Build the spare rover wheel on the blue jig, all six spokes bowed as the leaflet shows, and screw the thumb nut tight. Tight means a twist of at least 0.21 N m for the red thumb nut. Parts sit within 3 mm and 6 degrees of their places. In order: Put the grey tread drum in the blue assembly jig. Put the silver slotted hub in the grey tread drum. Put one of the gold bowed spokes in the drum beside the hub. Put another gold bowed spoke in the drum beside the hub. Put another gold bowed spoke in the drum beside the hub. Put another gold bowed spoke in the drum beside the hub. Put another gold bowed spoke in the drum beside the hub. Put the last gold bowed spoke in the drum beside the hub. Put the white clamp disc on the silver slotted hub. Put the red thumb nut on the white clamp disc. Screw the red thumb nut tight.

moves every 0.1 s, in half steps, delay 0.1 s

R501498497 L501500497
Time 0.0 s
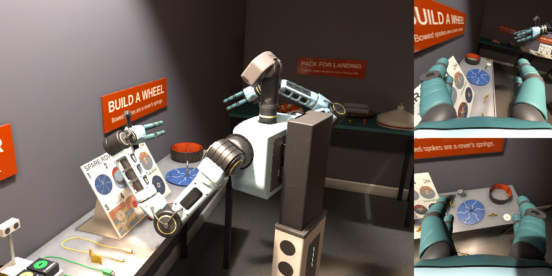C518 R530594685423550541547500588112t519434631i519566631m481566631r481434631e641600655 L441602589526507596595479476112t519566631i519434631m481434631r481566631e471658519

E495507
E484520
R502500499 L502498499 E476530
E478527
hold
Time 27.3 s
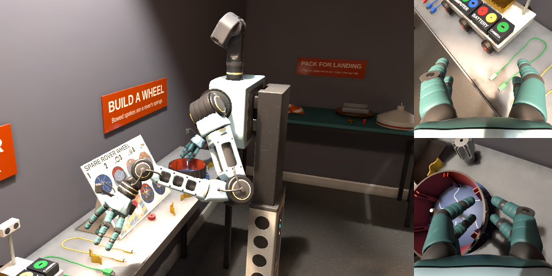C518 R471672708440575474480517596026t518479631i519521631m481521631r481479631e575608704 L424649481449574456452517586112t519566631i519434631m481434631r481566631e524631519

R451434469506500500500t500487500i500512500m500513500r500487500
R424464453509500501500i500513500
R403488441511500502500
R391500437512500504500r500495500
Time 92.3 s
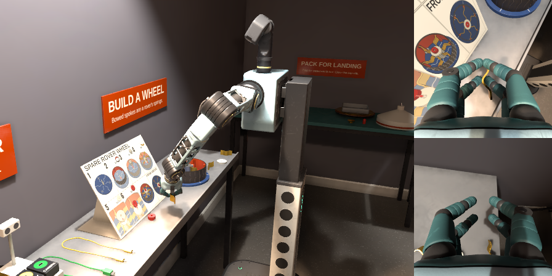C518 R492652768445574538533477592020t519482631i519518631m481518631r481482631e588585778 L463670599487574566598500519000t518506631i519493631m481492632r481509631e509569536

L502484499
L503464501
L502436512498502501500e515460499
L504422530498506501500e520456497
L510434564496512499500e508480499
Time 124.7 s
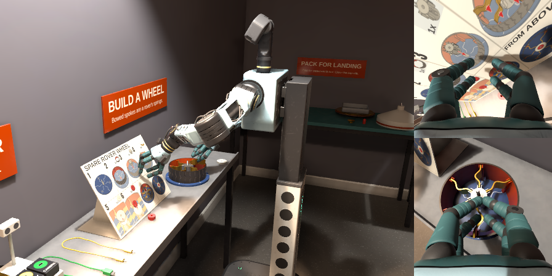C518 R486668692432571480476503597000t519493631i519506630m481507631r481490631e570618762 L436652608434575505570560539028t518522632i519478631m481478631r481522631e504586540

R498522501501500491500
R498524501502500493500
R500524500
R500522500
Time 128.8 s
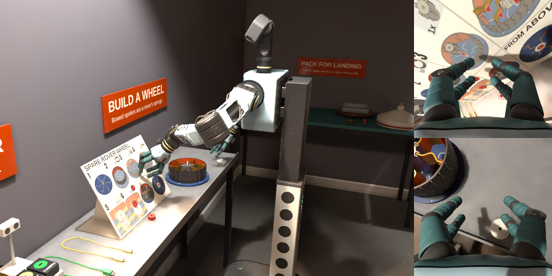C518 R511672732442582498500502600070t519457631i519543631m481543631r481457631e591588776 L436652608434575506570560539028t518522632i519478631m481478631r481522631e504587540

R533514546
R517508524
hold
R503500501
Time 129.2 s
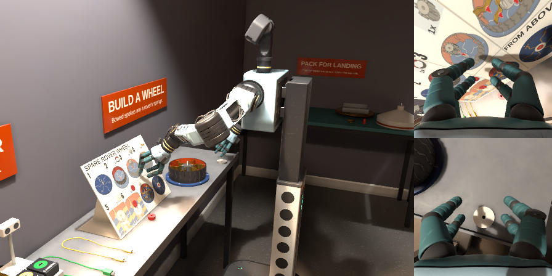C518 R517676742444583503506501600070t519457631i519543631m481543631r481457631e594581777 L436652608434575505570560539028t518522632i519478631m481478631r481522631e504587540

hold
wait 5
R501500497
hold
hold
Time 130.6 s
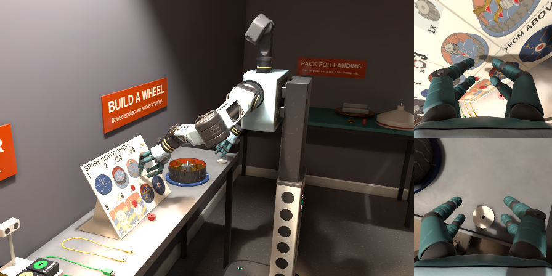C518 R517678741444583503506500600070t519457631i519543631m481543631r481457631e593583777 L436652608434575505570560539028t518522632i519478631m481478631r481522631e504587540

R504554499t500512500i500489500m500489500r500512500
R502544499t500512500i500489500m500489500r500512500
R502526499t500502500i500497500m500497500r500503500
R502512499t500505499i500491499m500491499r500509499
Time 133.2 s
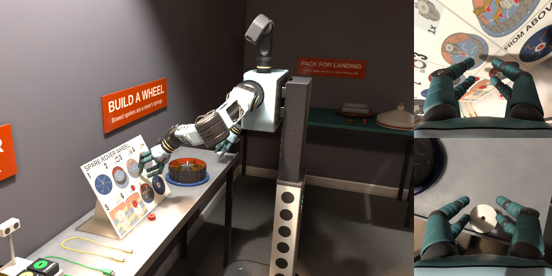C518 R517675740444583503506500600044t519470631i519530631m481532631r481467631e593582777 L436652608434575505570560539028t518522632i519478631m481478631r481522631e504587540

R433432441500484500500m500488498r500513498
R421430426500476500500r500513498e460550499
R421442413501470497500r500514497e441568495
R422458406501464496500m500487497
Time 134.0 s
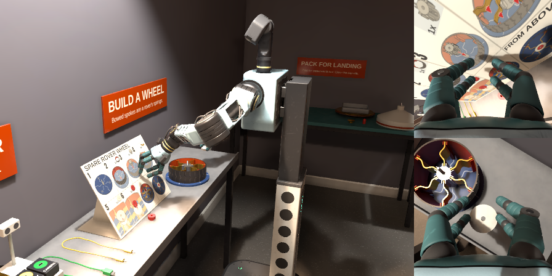C518 R493660716449585487476500597044t519470631i519530631m481532631r481468631e577600774 L436652608434575505570560539028t518522632i519478631m481478631r481522631e504587540

R443496405497458499500m500485497
R443496405498458501500r500516496e410536462
R442496408497458503500m500484497
R442496408495458504500r500517496
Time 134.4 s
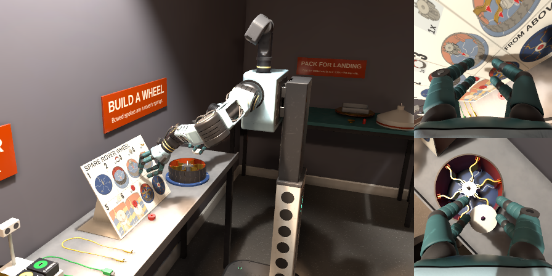C518 R482659697455585473450501586044t519470631i519530631m481532631r481468631e557610766 L436652608434575505570560539028t518522632i519478631m481478631r481522631e504587540

R449502422495464504500
R466514444497474503500m500483497r500517496
R483518470
R496514489499494503500r500518496
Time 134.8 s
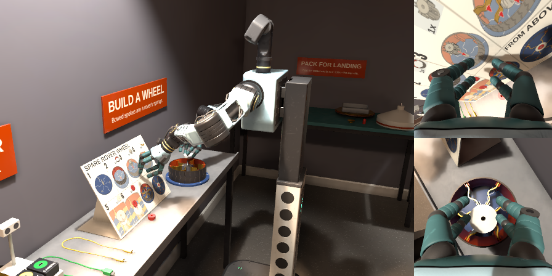C518 R474660685460584464434501575044t519470631i519530631m481532631r481468631e549613761 L436652608434575505570560539028t518522632i519478631m481478631r481522631e504586540

R501506497m500482497
Rm500482496
Rm500481496r500519496
hold
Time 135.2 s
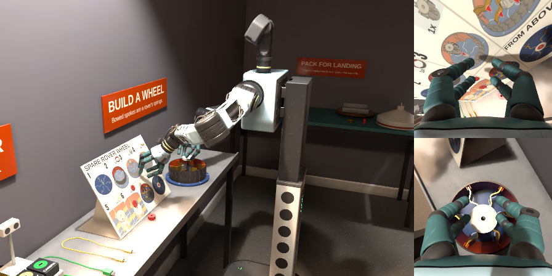C518 R473662683460584462432501573044t519470631i519530631m481532631r481468631e548614759 L436652608434575505570560539028t518522632i519478631m481478631r481522631e504586540

hold
Rm500480496
Rr500520496
Rm500480495r500520495
Rm500480495r500521495
Rm500479495
hold
Rr500522495
hold
Rm500478495
Rm500478494r500523494
R503498503
Rm500477494
Rr500524494
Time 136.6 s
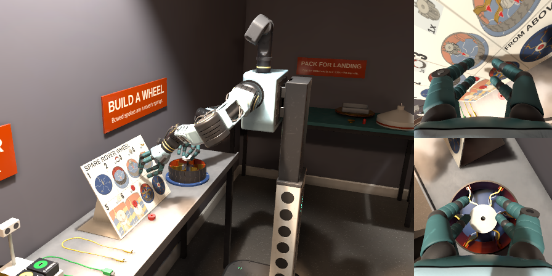C518 R473662683460584462432501574044t519470631i519530631m481532631r481468631e548614759 L436652608434575506570560539028t518522632i519478631m481478631r481522631e504586540

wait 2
R503502501
R501506502497500499500m500476494r500525494
R501508502m500476493r500525493
R501508502
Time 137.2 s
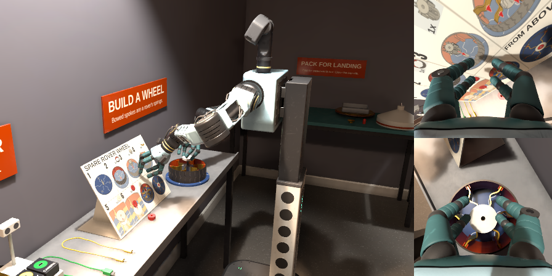C518 R473662684460584462432501574044t519470631i519530631m481531631r481468631e548614759 L436652608434575506570560539028t518522632i519478631m481478631r481522631e504586540

R502508499r500526493
R502508499m500475493
R503508501
R503510501
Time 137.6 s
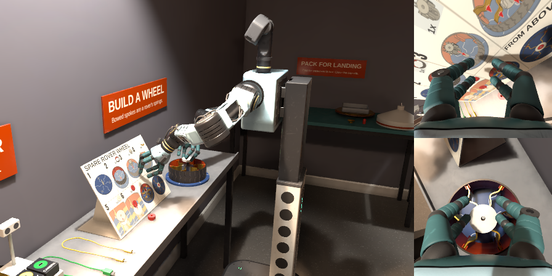C518 R473664684461583461432502574044t519470631i519530631m481531631r481468631e548614759 L436652608434575506570560539028t518522632i519478631m481478631r481522631e504586540

R503514501r500527492
R503518501
R503520501m500474493
R503520501
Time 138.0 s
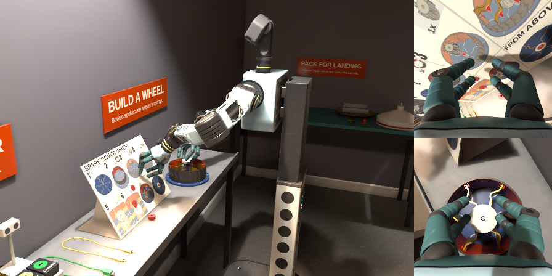C518 R473666684461584461432502574044t519470631i519530631m481531631r481468631e549615759 L436652608434575506570560539028t518522632i519478631m481478631r481522631e504586540

R503516501m500474492r500528492
R503514501
Rm500473492r500528491
Rr500529491
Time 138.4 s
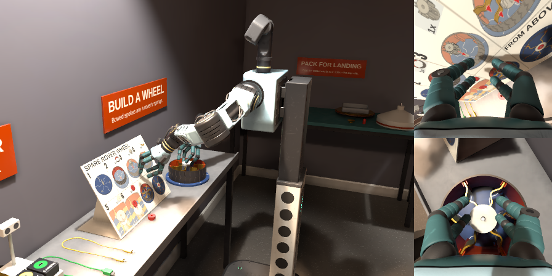C518 R473669684461583461432502574044t519470631i519530631m481531631r481468631e549616758 L436652608434575506570560539028t518522632i519478631m481478631r481522631e504586540

hold
hold
Rt500488500i500512500m500484496r500518495 L506502492504492492500
Rt500487500i500513500m500487497r500515496 L510506480509486484500
Rm500489498r500513497 L513512470515478476500
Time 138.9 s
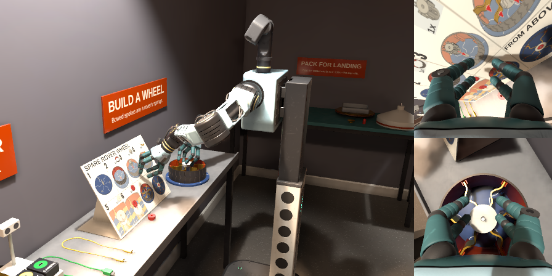C518 R473670684461583461432502574048t519468632i519531631m481532631r481468631e549616758 L436652608434575505570559540028t518522632i519478631m481478631r481522631e504586540

Rm500491497r500510497 L515514463518474472500
Rm500492498r500508498 L516514461517472469500
R503496501m500494499r500506499 L515514459517470469500
R503482501i500501500m500496499r500504499 L516514461514468468500
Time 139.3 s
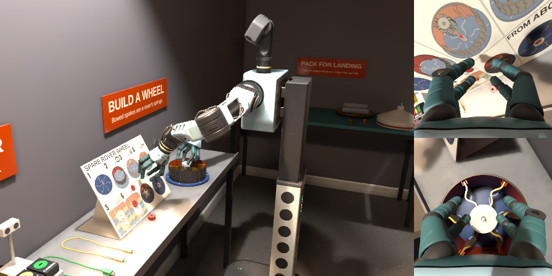C518 R473670684461583461432502574069t519457631i519542631m481533631r481468631e549616758 L438655601448585504571541557028t518522632i519478631m481478631r481522631e505580539

R503466503500502500500m500498500r500502500 L516516461514468468500
R507448519504504501500m500499500r500500499e496476518 L516514461512468468500
R510440539509508501500m500501500r500498500 L513514459510466469500
R514448569516514503500m500508501r500491501 L514514461508466469500
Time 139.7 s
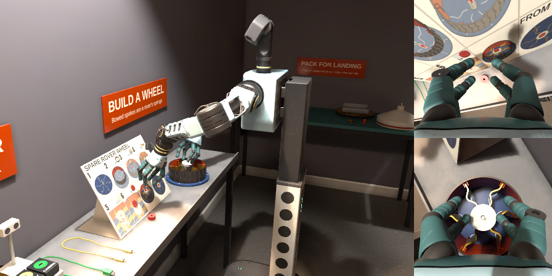C518 R473665684460584462433502574069t519457631i519543631m481532631r481469630e549615759 L441658595462592503566525571028t518522632i519478631m481478631r481522631e506578538

R519466595520520503500m500510501r500490501 L514514461506466468500
R523478615525526504500r500491501 L516516462504466469500
R527484624527528505500m500505500r500495500 L516516461504464469500
R526486629528528507500 L516518461502464470500
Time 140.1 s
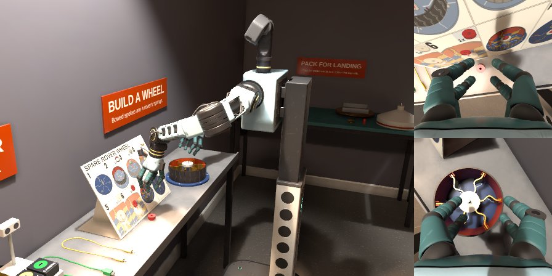C518 R475658699455586475441492580070t519457631i519543631m481540632r481460631e554609766 L443661588479598502554510584028t518522632i519478631m481478631r481522631e506578538

R527486630529528509500e560456538 L514524461500466470500
R527486630527528510500e561452536 L513544470500474477500
R527486630527528512500e562450531 L510566480498482484500
R527486630526528512500 L507570489499490492500
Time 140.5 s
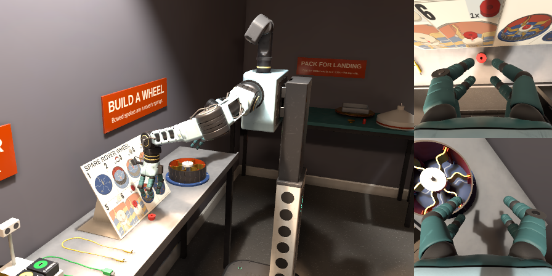C518 R479656721449586497455477586070t519457631i519543631m481543631r481457631e565602773 L445665582496600500537501593028t518522632i519478631m481478631r481522631e505581539

R526486629526528514500 L505560496
R527486624524526515500 L502536499
R524488617524524515500
R521490595519520512500 L502504499
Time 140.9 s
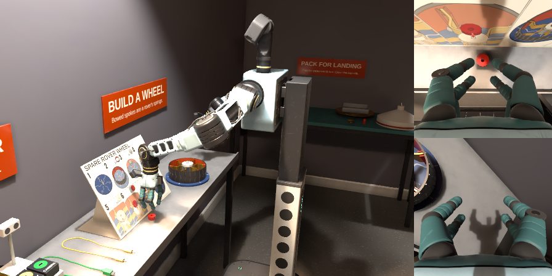C518 R483653743443581518472461588070t519457631i519543631m481543631r481457631e576594777 L446676580500600500533500594028t518522632i519478631m481478631r481522631e504589541

R515492567514514510500
R509496537508510506500
R504498518
hold
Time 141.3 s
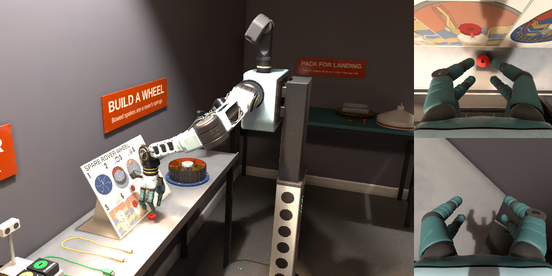C518 R486652756441575530483452586070t519457631i519543631m481543631r481457631e582589778 L446677580500600500533500594028t518522632i519478631m481478631r481522631e504589541

hold
hold
L500512500
L500526500
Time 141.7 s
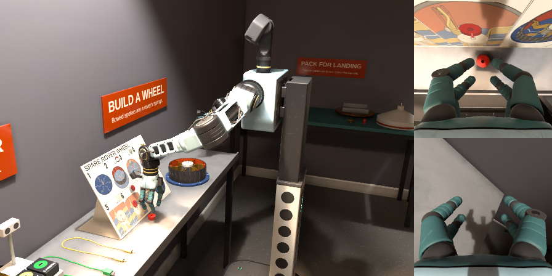C518 R486652757441574531484451586070t519457631i519543631m481543631r481457631e582589778 L446677580500600500533500594028t518522632i519478631m481478631r481522631e504589541

L500546500
L500556500t500494500i500506500m500506500r500494500
L500554500
L502544499t500494500i500506500
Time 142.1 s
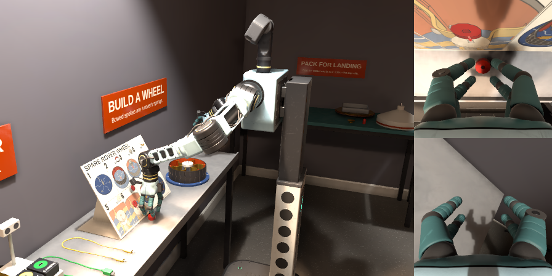C518 R486652757441575531484451586070t519457631i519543631m481543631r481457631e581589778 L446686580500600500533500594020t518518632i519482631m481481631r481518631e503595544

L502526499t500494500i500506500m500506500r500494500
Lt500494500i500506500m500506500r500494500
Lt500494500i500506500m500506500r500494500
Lt500493500i500506500m500506500r500494500
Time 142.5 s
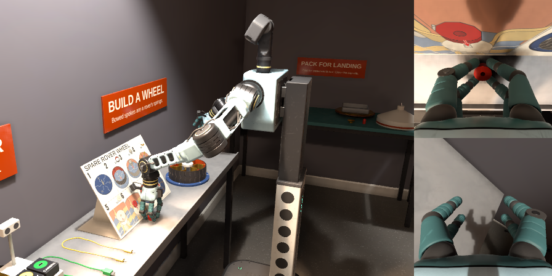C518 R486652757441574531484451586070t519457631i519543631m481543631r481457631e581589778 L446689580500600500533500594009t518512632i519487632m481486632r481513631e503597545

Lt500493499i500506499m500506499r500494499
Lt500494499i500507499m500507499r500493499
Lt500495499i500507499m500508499r500493499
Lt500493497i500509496m500509496r500492496
Lt500489495i500515493m500516493r500485493
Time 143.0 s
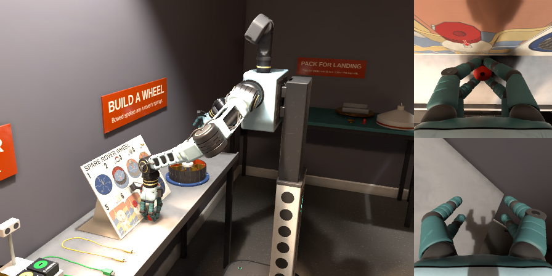C518 R486652757441575531484451586070t519457631i519543631m481543631r481457631e581589778 L446689580500600500533500594002t519508632i519490633m481489633r481510632e503597545

Lt500485493i500520490m500520490r500480490
Lt499487494r500482491
L503496501
L502484499
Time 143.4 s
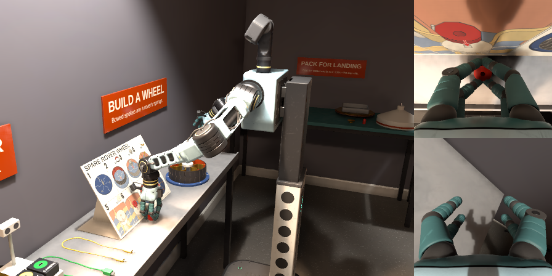C518 R486652757441575531484451586070t519457631i519543631m481543631r481457631e581589778 L446689580500600500533500594000t520504631i519491632m481495630r481506631e503597545

L502470499
L502454499
L502446499
L502446499
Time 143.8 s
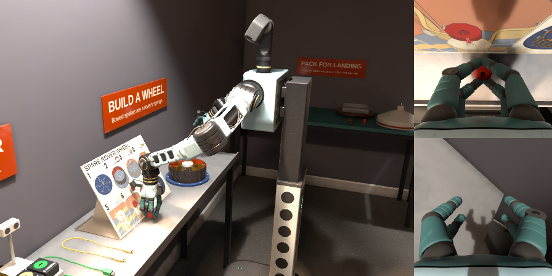C518 R486652757441574531484451586070t519457631i519543631m481543631r481457631e581589778 L446684580499600500533500594000t520504631i519491632m481495630r481506631e503593543

L502452499
L503468501
hold
hold
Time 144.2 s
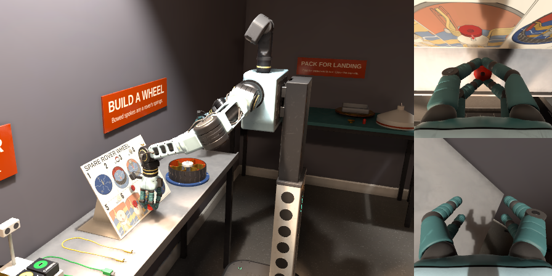C518 R486652757441574531484451586070t519457631i519543631m481543631r481457631e581589778 L446677580499600500533500594000t520504631i519491632m481495630r481506631e504590542

hold
hold
L502482499
L503462501500502500500
L504432511500504500500
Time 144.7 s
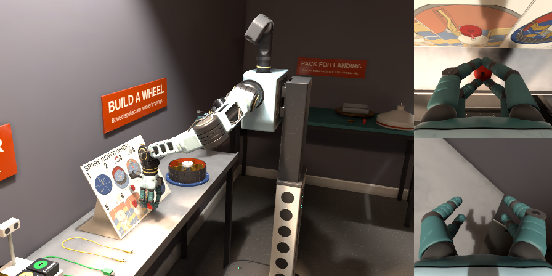C518 R486652757441575531484451586070t519457631i519543631m481543631r481457631e581589778 L446676580500600500533500594000t520504631i519491632m481495630r481506631e504589541

L511416530500508500500
L521428565500514500500
L530454598502520499500
L536478621500526500500e475552526
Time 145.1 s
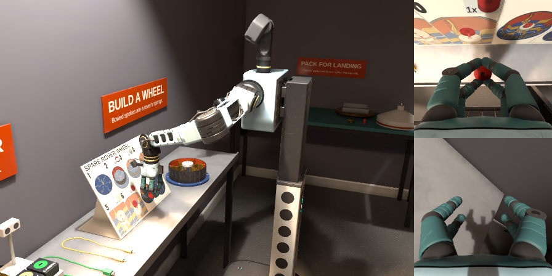C518 R486652757441574531484451586070t519457631i519543631m481543631r481457631e581589778 L447664585499600500537500593000t520504631i519491632m481495630r481506631e504584540

L538492631500528500500
L538496633500528500500
L540498632500528500500
L540498632501528502500
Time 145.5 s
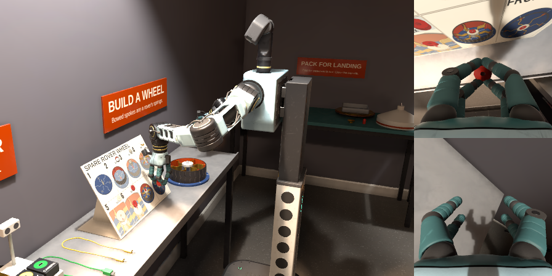C518 R486652757441575531484451586070t519457631i519543631m481543631r481457631e581589778 L453662606499600500551501586000t520504631i519491632m481495630r481506631e499594546

L540498632503528501500
L540496632503528501500
L540498632501528502500
L540498632501528502500e461548605
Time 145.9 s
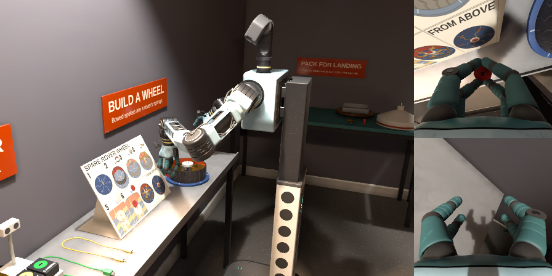C518 R486652757441575531484451586070t519457631i519543631m481543631r481457631e581589778 L459662628499600500564501576000t520504631i519491632m481495630r481506631e492607559

L540498632501528502500e463540611
L540496630501526502500e466530614
L540496630501528502500
L540496630501528502500
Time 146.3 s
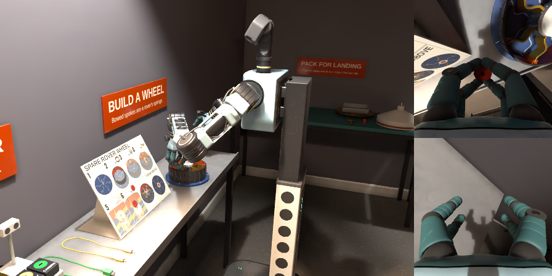C518 R486652757441575531484451586070t519457631i519543631m481543631r481457631e582589778 L467662654498600500577502563000t520504631i519491632m481495630r481506631e485616583

L540498630501528502500
L538498626503526501500
L537500616503524501500
L527510584503518501500
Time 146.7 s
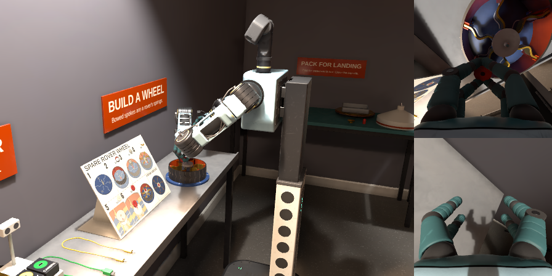C518 R486652758441575531484451586070t519457631i519543631m481543631r481457631e582589778 L472661674497600500586502552000t520504631i519491632m481495630r481506631e483617599

L518518551503512501500
L507518521
L502510506503502501500
hold
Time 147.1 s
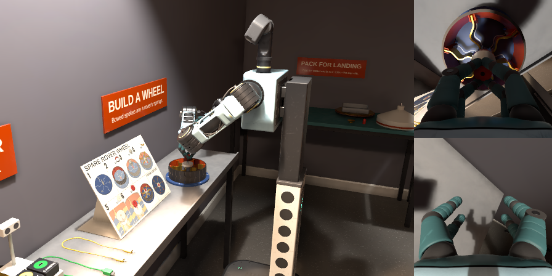C518 R486652758441575531484451586070t519457631i519543631m481543631r481457631e582589778 L476664686497600500590503544000t520504631i519491632m481495630r481506631e484618609

hold
hold
hold
hold
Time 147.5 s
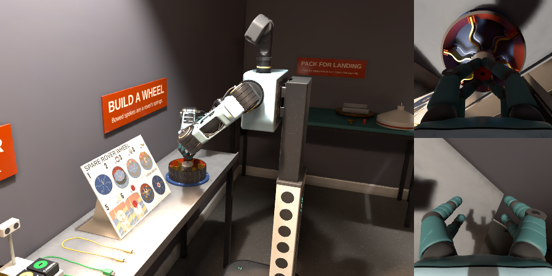C518 R486652758441575531484451586070t519457631i519543631m481543631r481457631e582589778 L476664686497600501590503544000t520504631i519491632m481495630r481506631e484618610

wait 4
L500500494
hold
hold
hold
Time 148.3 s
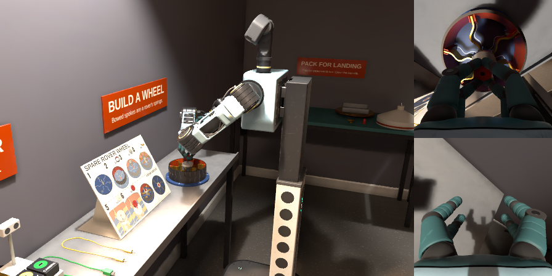C518 R486652758441575531484451586070t519457631i519543631m481543631r481457631e582589778 L475664685497600501590503544000t520504631i519491632m481495630r481506631e484618609

hold
L501502497498500501500
L501506496496500501500
L501508496
L501508497
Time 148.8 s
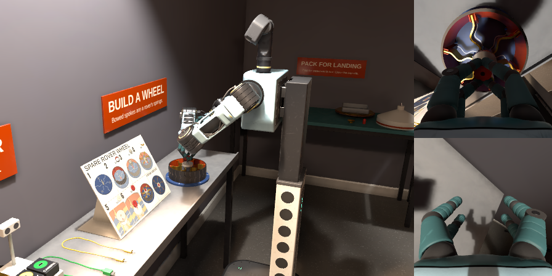C518 R486652758441575531484451586070t519457631i519543631m481543631r481457631e582589778 L475665685496600499590504544000t520504631i519491632m481495630r481506631e484618609

L501506497
L501506497
L501506497
L501508497
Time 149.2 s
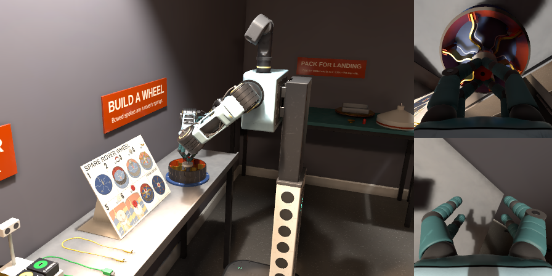C518 R486652758441575531484451586070t519457631i519543631m481543631r481457631e582589778 L475666685496600499590504544000t520504631i519491632m481495630r481506631e485618610

L501508497
L501512497
L501514497
L501516497
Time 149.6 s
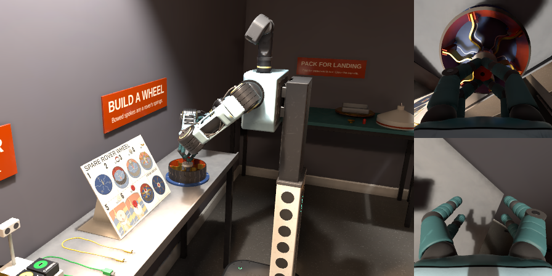C518 R486652757441574531484451586070t519457631i519543631m481543631r481457631e582589778 L475667685496600499590504544000t520504631i519491632m481495630r481506630e485618610

hold
hold
hold
L501506497496500501500
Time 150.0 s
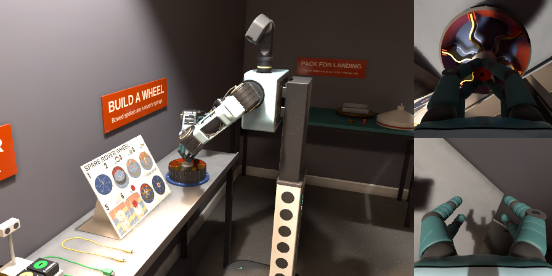C518 R486652757441574531484451586070t519457631i519543631m481543631r481457631e581589778 L475667685496600500590504544000t520503630i519491632m481495630r481505630e485618610

L499500498495502504500
L499498498
Le493492505
L501500497498500501500
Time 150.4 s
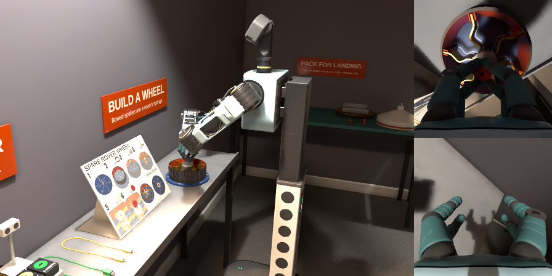C518 R486652758441575531484451586070t519457631i519543631m481543631r481457631e581589778 L475667685494600498590506543000t520503630i519491632m481495630r481506630e485618610

hold
hold
hold
L504492499499500503500
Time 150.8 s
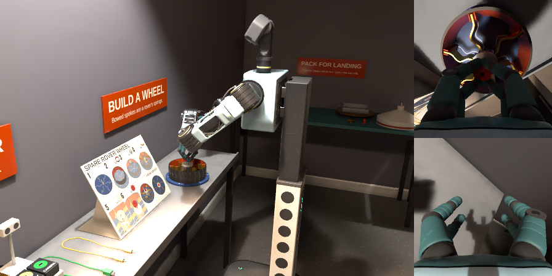C518 R486652758441575531484451586070t519457631i519543631m481543631r481457631e582589778 L475667685494600497590507543000t520503630i519491632m481495630r481506630e484617611

L504486499498500505500
L504488501
L502498499
L502504499
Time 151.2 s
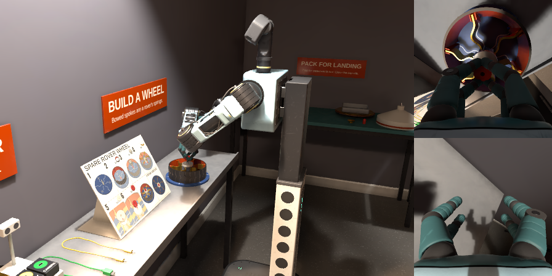C518 R486652758441575531484451586070t519457631i519543631m481543631r481457631e582589778 L475665685492600496590509543000t520503630i519491632m481495630r481506630e484617611

L501508497
L501506497
L501506497
L501506497
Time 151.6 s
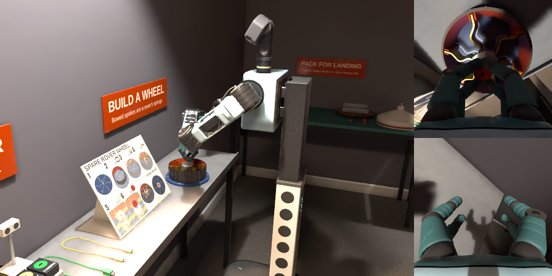C518 R486652758441575531484451586070t519457631i519543631m481543631r481457631e582589778 L475666685492600496590509543000t520503630i519491632m481495630r481506630e484617611

L501508497
L501510497
L501510497
L501508497
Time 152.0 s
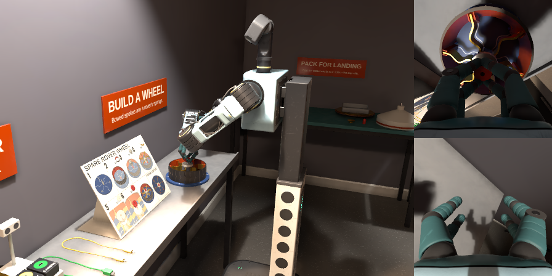C518 R486652758441575531484451586070t519457631i519543631m481543631r481457631e582589778 L475668686492600496590509543000t520503630i519491632m481495630r481506630e484617611

L501506497
L501504497
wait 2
Lt499493496i500516492m500512494r500487494
Lt499503499i500505496m500501498r500498498
Lt499514500i500492498m500488500r500511500
